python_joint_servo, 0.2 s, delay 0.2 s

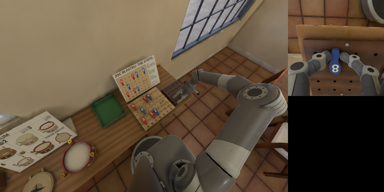R joints -12 65 38 84 -62 57 -131, 558 371 841, -1 0 -100, -100 -3 1, 19, tips 0 -23 176, 30 125 157, 0 19 179, -30 123 158. Torso joints 837. Base. Head 56 62. Camera -24 210 1686, 26 38 -89, 83 -56 0
arm.servo_j([-0.207, 1.127, 0.655, 1.465, -1.074, 0.987, -2.289])
arm.gripper.move(0.019)
arm.move_thumb(0.000, -0.023, 0.176)
arm.move_index(0.030, 0.125, 0.157)
arm.move_middle(0.000, 0.019, 0.179)
arm.move_ring(-0.030, 0.123, 0.158)
torso.move(0.837)
base.move(0.000, 0.000, 0.000)
head.move(0.978, 1.090)

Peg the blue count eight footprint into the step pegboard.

arm.servo_j([-0.204, 1.124, 0.658, 1.467, -1.071, 0.992, -2.296])
arm.gripper.move(0.003)
arm.move_thumb(0.000, -0.018, 0.174)
arm.move_index(0.030, 0.118, 0.163)
arm.move_middle(0.000, 0.011, 0.176)
arm.move_ring(-0.030, 0.116, 0.165)
head.move(0.976, 1.089)
